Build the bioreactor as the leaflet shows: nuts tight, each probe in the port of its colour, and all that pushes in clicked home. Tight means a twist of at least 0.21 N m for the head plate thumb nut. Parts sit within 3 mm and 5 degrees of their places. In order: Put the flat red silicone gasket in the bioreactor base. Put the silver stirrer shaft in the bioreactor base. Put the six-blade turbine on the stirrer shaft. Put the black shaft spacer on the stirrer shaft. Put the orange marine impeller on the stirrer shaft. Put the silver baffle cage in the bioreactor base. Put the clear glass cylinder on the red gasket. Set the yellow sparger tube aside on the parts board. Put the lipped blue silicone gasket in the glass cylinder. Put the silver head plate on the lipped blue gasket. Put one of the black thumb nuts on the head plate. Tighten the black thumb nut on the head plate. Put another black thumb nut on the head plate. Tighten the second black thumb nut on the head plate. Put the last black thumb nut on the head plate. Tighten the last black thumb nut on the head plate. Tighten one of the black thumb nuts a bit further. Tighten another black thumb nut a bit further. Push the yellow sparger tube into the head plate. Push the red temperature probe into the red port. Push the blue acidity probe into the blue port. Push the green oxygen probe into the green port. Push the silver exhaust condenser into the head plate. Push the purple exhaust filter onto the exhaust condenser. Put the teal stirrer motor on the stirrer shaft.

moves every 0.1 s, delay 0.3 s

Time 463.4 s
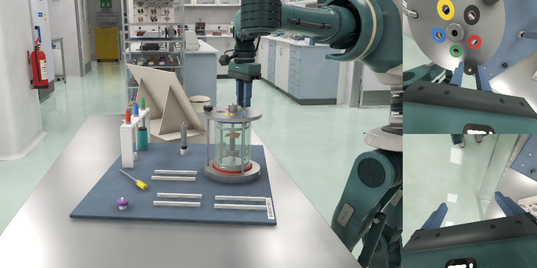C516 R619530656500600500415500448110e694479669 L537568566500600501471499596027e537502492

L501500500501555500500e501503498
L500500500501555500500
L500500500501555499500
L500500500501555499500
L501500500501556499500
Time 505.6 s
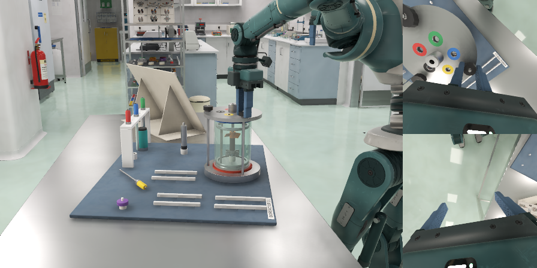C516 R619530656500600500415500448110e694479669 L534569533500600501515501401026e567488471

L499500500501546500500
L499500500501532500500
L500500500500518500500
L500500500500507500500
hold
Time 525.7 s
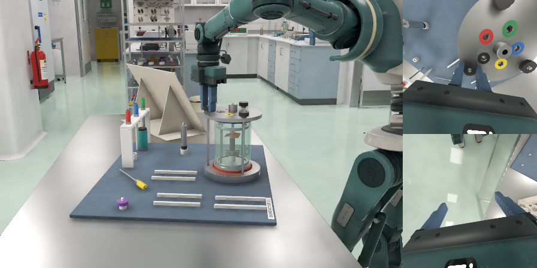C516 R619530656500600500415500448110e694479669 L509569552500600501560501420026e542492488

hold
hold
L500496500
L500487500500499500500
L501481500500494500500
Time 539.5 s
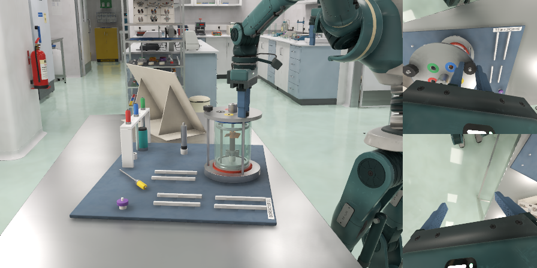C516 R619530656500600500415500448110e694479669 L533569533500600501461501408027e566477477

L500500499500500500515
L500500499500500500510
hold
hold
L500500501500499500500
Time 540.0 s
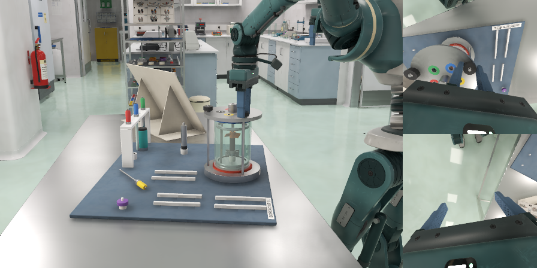C516 R619530656500600500415500448110e694479669 L533569533500600501458501409038e567477477

L500500501500492500500
L500500500500482500500
L500500500500467500500
L500500500500455500500
L500500500500449500500e500496502
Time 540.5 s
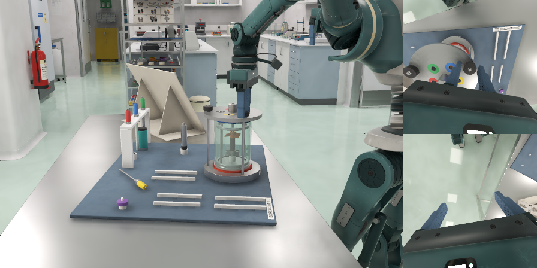C516 R619530656500600500415500448110e694479669 L533569533500600501470501405037e566476477

L500500500500448500500
L500500500500448500500
L500500500500448500500
L500500500500448501500
L500500499500448501500
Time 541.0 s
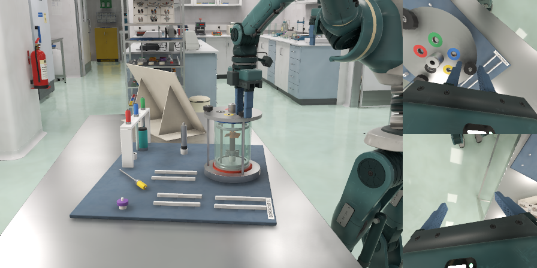C516 R619530656500600500415500448110e694479669 L533569533500600501557501418037e566473479

L501500500500448500500e500495503
L501500500500448500500
L500500500500447500500
L500500500500447500500
L500500500500448500500
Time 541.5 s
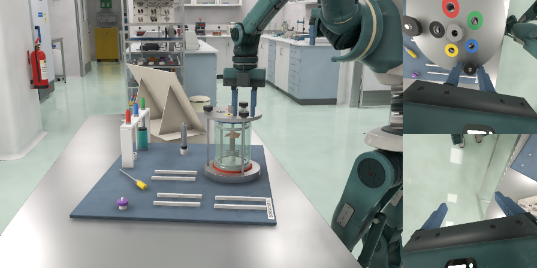C516 R619530656500600500415500448110e694479669 L534569533499600501600501499037e566470481

L500500500500448500500
L500500500500448500500
L500500500500448501500
L500500500500448501500
L500500500500448500500
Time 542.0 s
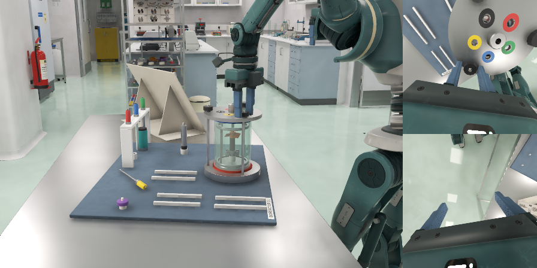C516 R619530656500600500415500448110e694479669 L534569533500600501557500582037e565465486

L500500500501448500500
L500500500500448500500e499491510
L500500500500448500500
L500500500500450500500e500497503
L500500500500461500500
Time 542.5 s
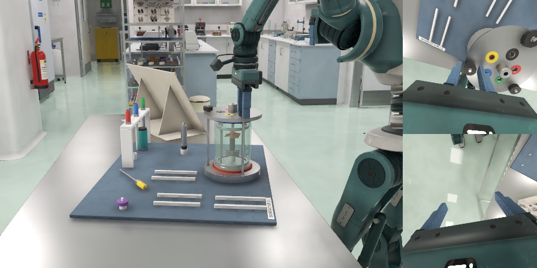C516 R619530656500600500415500448110e694479669 L534569533499600501465499594037e564459492

L500500500500474500500
L500500500500487500500
L500500500
hold
L500500500500500500500
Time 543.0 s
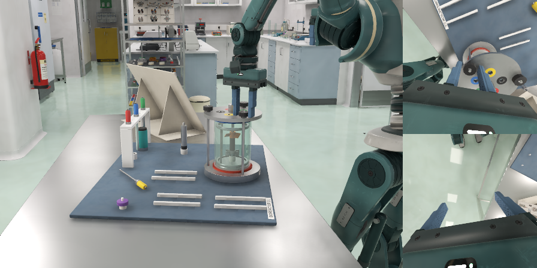C516 R619530656500600500415500448110e694479669 L534569533499600501417499556037e564457494

L500500500
L500500500500500500463
hold
hold
hold
L500500500500501500500
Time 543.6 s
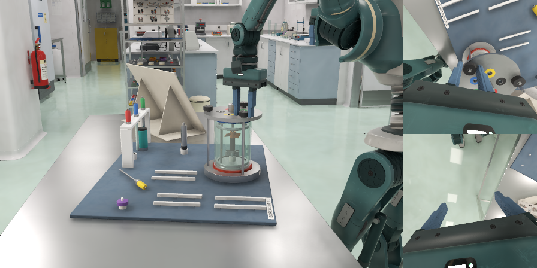C516 R619530656500600500415500448110e694479669 L534569533499600501417499556028e564457494

L500500500500507500500
L500500500500515500500e501505492
L500500500500518500500
L500500500500518500500
L500500500500514500500
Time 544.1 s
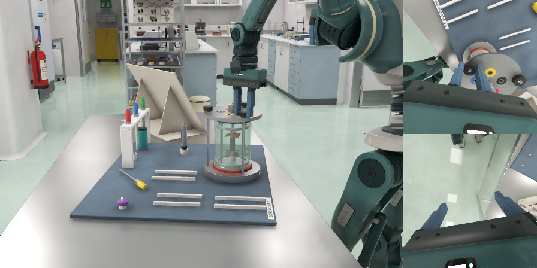C516 R619530656500600500415500448110e694479669 L533569533499600501423499564027e564458493

L500500500500509500500
L500500500500506500500
L500500500500506500500
L500500500500507500500
L500500500500498500500
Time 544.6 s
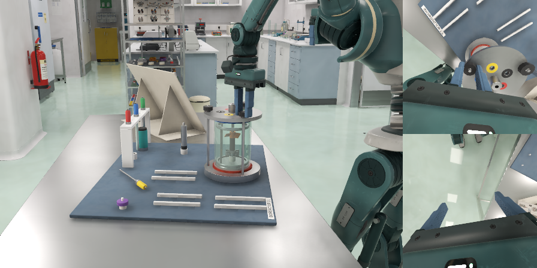C516 R619530656500600500415500448110e694479669 L533569533499600501438499579026e564460491

hold
hold
hold
hold
L500500500500504500500
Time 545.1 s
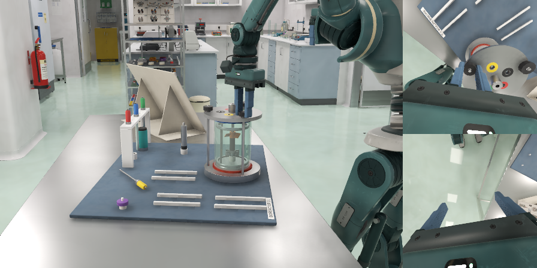C516 R619530656500600500415500448110e694479669 L533569533499600501439499579026e564460491

L500500500500509500500
L500500500500512500500
L500500500500513500500
L500500500500509500500
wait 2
L500500500500502500514
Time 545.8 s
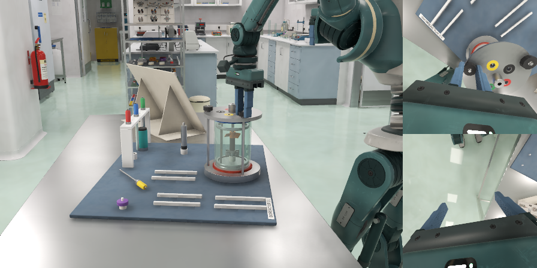C516 R619530656500600500415500448110e694479669 L533569533499600501451499587027e564461490

hold
hold
L500500500500500500500
L500499500
L501492500
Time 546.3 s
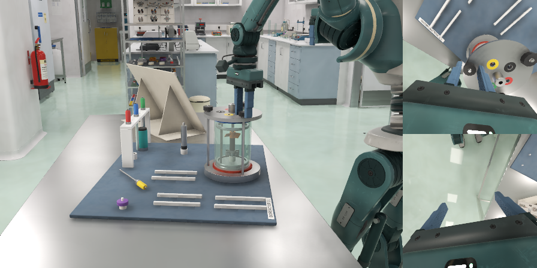C516 R619530656500600500415500448110e694479669 L533569533499600501453499588041e564461490

L500484500e514502489
L498477502e516510480
L494475505e511518478
L483480513e492524485
L472489521e472524497
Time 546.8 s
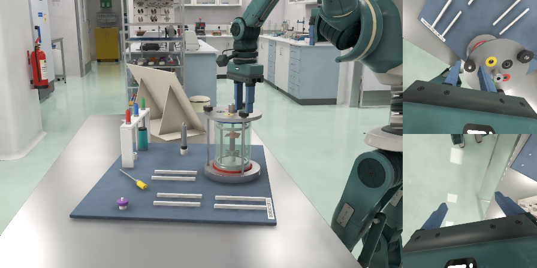C516 R619530656500600500415500448110e694479669 L533563534499600501453499588041e569462486

L464496527e460520510
L461500529e457519517
L463504528
L469509524
L480519515
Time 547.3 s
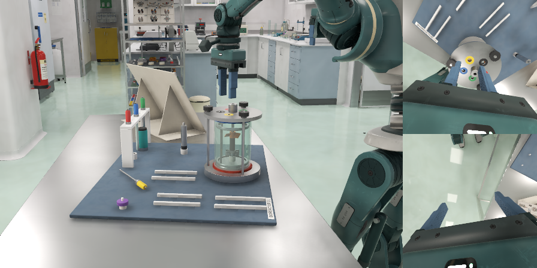C516 R619530656500600500415500448110e694479669 L518557545500600501453499588041e556473485

L490526507
L497524502
L499518500
L500509500
hold
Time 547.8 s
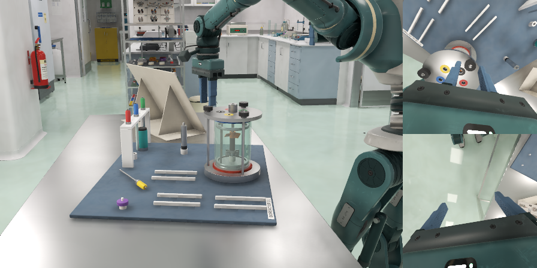C516 R619530656500600500415500448110e694479669 L509566552500600501453499588041e543482492

L500500500
hold
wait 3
L501500501500500500460
L502500501
hold
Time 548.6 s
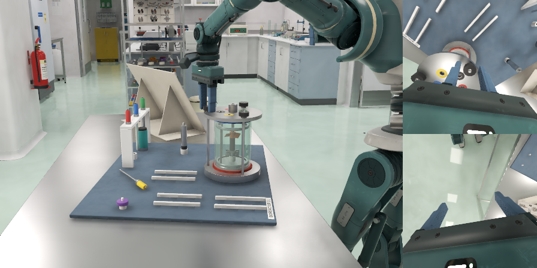C516 R619530656500600500415500448110e694479669 L509569552499600501453499588041e543483492

L501500500500501500500
L501500500499505500500
L501500500499509500500
L501500500500512500500
L501500500500512500500
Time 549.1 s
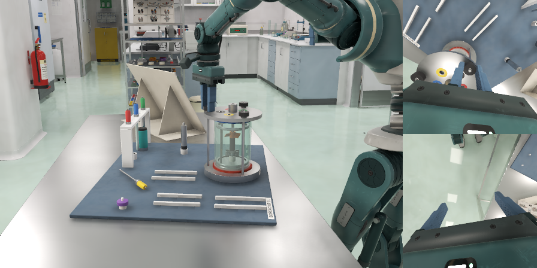C516 R619530656500600500415500448110e694479669 L509569552499600501455499589027e543483492

L501500500500508500500
hold
hold
L501500500500505499500
L501500500500509499500
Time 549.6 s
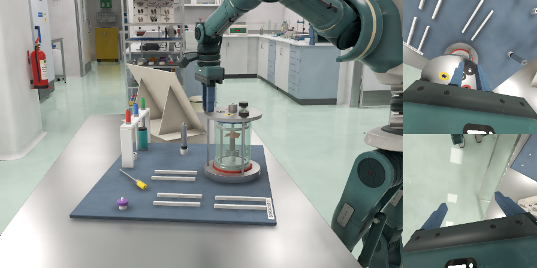C516 R619530656500600500415500448110e694479669 L509569552499600501468499595027e543483492

L501500500500511500500
L501500500500511500500
hold
L500500500500503500500
hold
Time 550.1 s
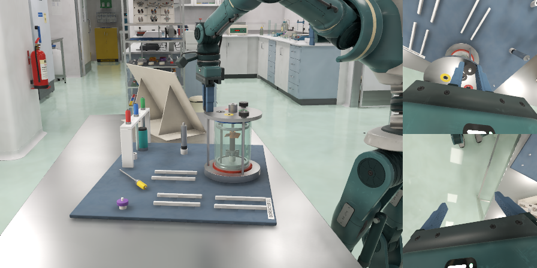C516 R619530656500600500415500448110e694479669 L509569552499600501479499598027e543483492

hold
L500500500500501500515
L500500500500501500514
hold
hold
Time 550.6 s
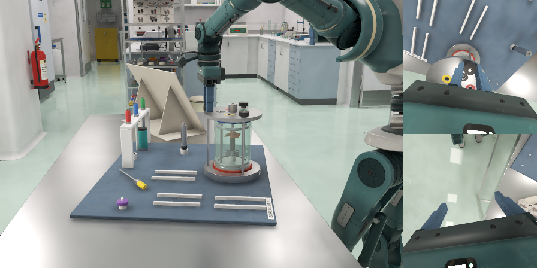C516 R619530656500600500415500448110e694479669 L509569552499600501483499599028e543483492

L500495500
L500488500
L499479500500501501500
L499472500500504502500
L497475498499507504500
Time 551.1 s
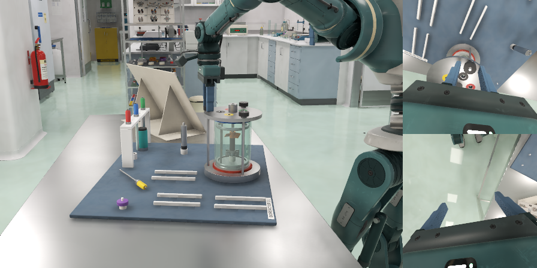C516 R619530656500600500415500448110e694479669 L509565552499600501484499599041e543482491

L493486496499509505500
L488499493500511507500
L482508489500514508500
L476517485500517510500
L469526482501519511500e502507494
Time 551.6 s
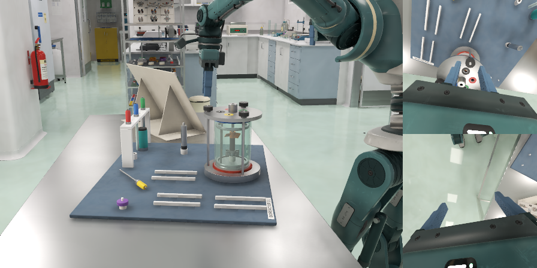C516 R619530656500600500415500448110e694479669 L506557550491600501498499600041e548479489

L466531480502521512500e502510492
L466534479503521512500
L466535479504521512500
L466535480506521512500
L468533482506520511500
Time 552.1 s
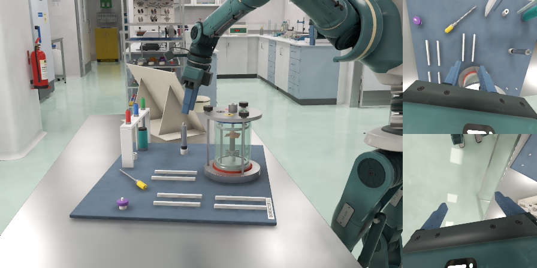C516 R619530656500600500415500448110e694479669 L490571541473596510532500595041e548482486

L471530483506518510500
L473528484506517508500
L475527485506516507500
L478526487506515507500
L480525489506514507500
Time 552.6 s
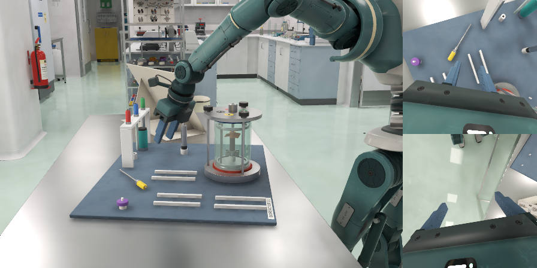C516 R619530656500600500415500448110e694479669 L474588531462587531563499578041e545494484

L483526491505513505500e490532506
Re500502500 L485528493505511504500e485525516
L489526494503508503500e485519518
L493519497501504503500e486510516
L498513498
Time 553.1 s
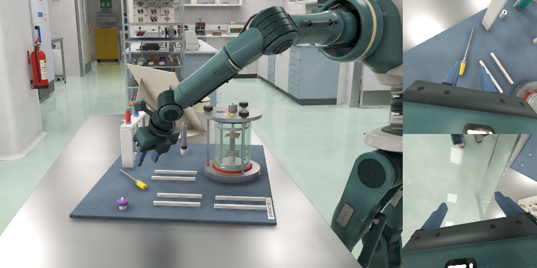C516 R619530656500600500415500448110e694480669 L463604524464579549580499560041e541513486

L500507498
L500502499500500500500
hold
hold
hold
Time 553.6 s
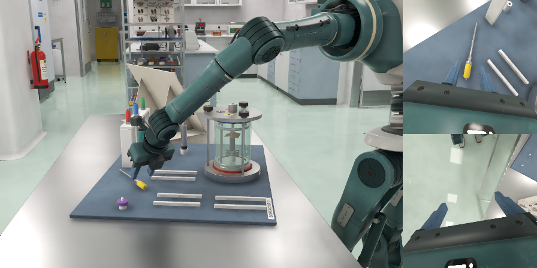C516 R619530656500600500415500448110e694479669 L462609523463579550581500559041e537516491

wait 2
L499506500500500500489
L498512501
L498516501
L499517500
L499512500
